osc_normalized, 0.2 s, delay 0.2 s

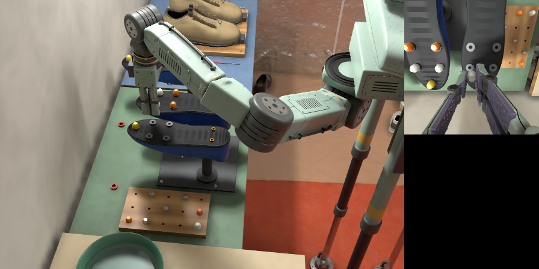R 716 51 996, 0 1 -100, -2 100 1, 14. Base. Camera 467 1027 1869, 9 -71 -70, -99 -12 0

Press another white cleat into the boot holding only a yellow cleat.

[0.000, 0.000, 0.000, 0.000, 0.000, 0.000, 1.00, 0.000, 0.000, 0.000]
